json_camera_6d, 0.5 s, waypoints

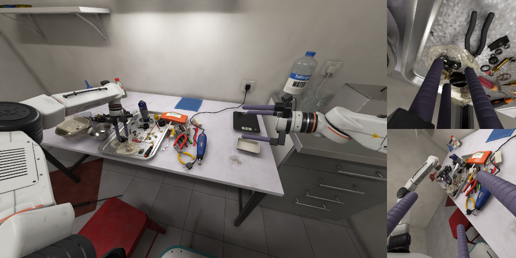R 200 -38 482, -85 -11 51, 50 -46 74, 116. L -427 41 762, -1 94 35, 83 -19 52, 45. Camera 1313, 0 -76 -65
{"right": {"position": [0.200, -0.038, 0.482], "rotation": [-0.153, -0.880, -0.450, 0.496, -0.462, 0.735], "gripper": 0.116}, "left": {"position": [-0.427, 0.041, 0.762], "rotation": [-0.554, -0.299, 0.777, 0.832, -0.185, 0.522], "gripper": 0.045}}

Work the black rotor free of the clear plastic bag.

{"right": {"position": [0.200, -0.038, 0.482], "rotation": [-0.152, -0.879, -0.451, 0.496, -0.463, 0.734], "gripper": 0.116}, "left": {"position": [-0.425, 0.043, 0.762], "rotation": [-0.560, -0.309, 0.769, 0.828, -0.191, 0.527], "gripper": 0.058}}
